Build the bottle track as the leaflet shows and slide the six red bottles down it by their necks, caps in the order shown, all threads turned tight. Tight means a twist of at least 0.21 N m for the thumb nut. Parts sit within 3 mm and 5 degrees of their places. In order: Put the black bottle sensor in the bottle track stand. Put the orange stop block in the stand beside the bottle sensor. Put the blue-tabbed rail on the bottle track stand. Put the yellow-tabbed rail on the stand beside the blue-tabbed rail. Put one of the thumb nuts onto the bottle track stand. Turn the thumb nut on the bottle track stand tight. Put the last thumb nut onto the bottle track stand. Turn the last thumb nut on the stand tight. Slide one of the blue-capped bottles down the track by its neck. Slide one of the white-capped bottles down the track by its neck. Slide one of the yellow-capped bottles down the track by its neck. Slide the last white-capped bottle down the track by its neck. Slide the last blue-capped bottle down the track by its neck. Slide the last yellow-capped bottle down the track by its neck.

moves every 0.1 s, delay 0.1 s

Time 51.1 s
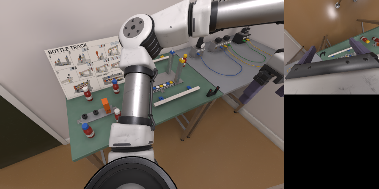C549 R582570308499600501402500478110e500539329

hold
B501499501
B503495503
B506489505
B510483508
B514478511
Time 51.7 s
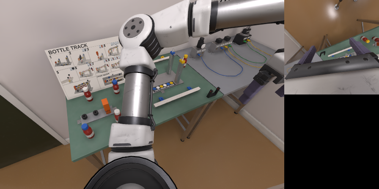C549 R582569308500600501402500478110e501539330

B517473513
B519469515
B521465517
B523462520
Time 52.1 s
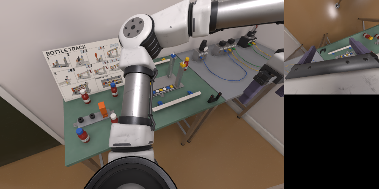C549 R582570308500600501402500478110e500539329

B525459521
B526457522
B527456522
B528456522
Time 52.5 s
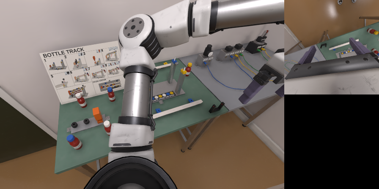C549 R582570308499600501402500478110e500539329

B528456522
B527457521
B525459521
B524461520
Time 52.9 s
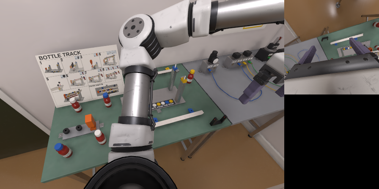C549 R582570308499600501402500478110e500539329

B522464518
B520467516
B517471514
B514476512
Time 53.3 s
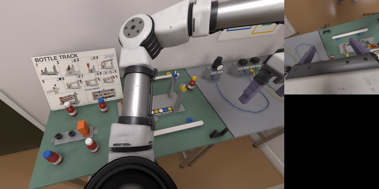C549 R582570307499600500402499478110e500539329

B511482510
B508487507
B505492504
hold
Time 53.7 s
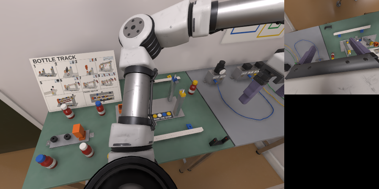C549 R582570308499600500402500478110e500539329

hold
hold
hold
hold
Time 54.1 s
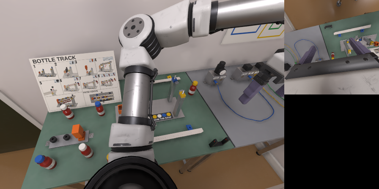C549 R582570308499600501402500478110e500539329

R502513500
R503528500500500500495
R505546501
R507558503500501500490
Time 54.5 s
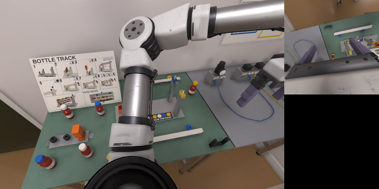C549 R583575308499600501402499478110e500541330

R508565502
R507566501500501499492
R507566501500501499500
R507566502500501500496
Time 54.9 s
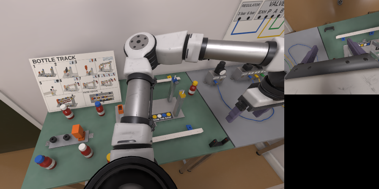C549 R586604308500600500402500480095e501556335

R508565502500501500500
R507561501
R505548500500501499500
R503533500
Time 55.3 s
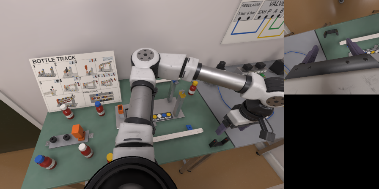C549 R589630309499600500402499481091e504568337

R502517501
R501506501500500500500
hold
hold
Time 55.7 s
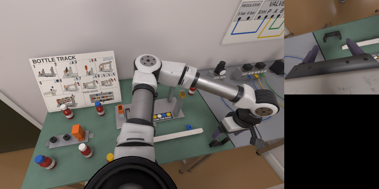C549 R590636309500600500402500482091e505570337

R499508497500501500500
R498516495500502500500
R498521494
R499520496500501500500
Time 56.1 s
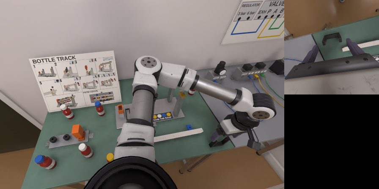C549 R589640308500600500401500483091e505571338

R500518498
R500516500
R500510501
hold
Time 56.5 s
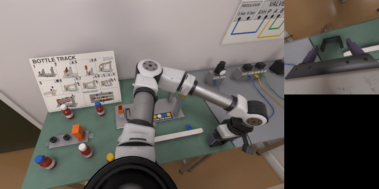C549 R589648307500600500401500484091e506575338

hold
R500500500500500500465
hold
hold
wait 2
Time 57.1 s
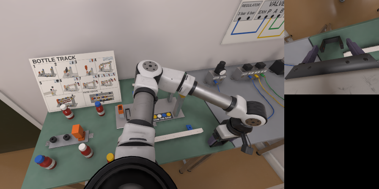C549 R589648307500600500401500484091e506576338

hold
hold
hold
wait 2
R499487500500499500500
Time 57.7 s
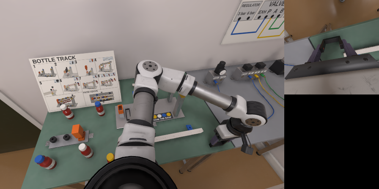C549 R589648307500600500401500484065e506576338

R497475500500498500500
R490472503500496500500
R481477506500494500500e476490501
R467480511500491500500e462491500
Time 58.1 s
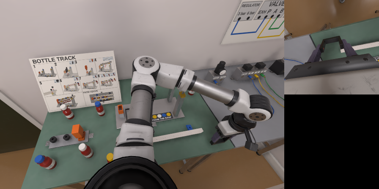C549 R586639308500600500402500480065e503572338

R454480513500488500500e447491498
R446476515500485500500
R444472515499483500500
R444468515499481501500
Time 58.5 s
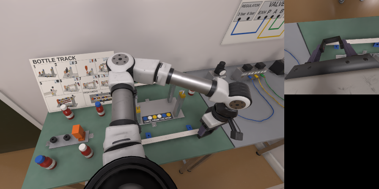C549 R568631313501600500407501463065e484568337

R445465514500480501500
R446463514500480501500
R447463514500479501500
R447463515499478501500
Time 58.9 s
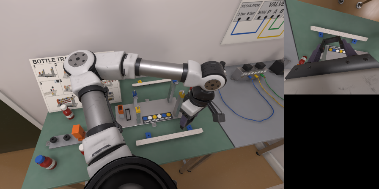C549 R545616319500600500421501438065e458561327

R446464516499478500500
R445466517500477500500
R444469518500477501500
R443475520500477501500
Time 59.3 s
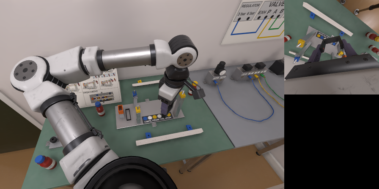C549 R523602325501600500445501417065e437556311

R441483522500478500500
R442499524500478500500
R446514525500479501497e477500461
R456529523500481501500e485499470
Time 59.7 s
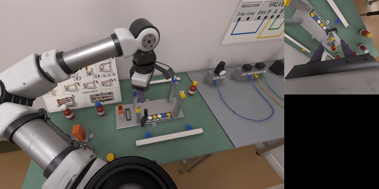C549 R499598334501600500474500404056e422556293

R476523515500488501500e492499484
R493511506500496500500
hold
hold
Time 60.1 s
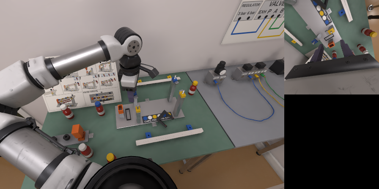C549 R490604339500600500487500401054e418555285

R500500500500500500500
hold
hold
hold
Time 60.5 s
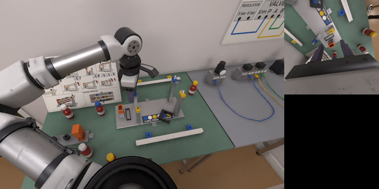C549 R490604339500600500487500401054e418556285

R509510502500500499503
R519521505500502498512
R531534507499506493500
R540543509497510487524
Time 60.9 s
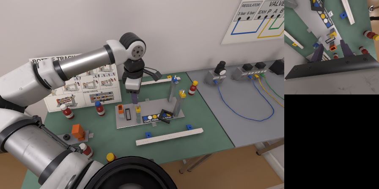C549 R495610340502600499485500401054e419557289

R545548510496513482500
R546549511495514480518
R544549511495514481500
R540547510495512483500
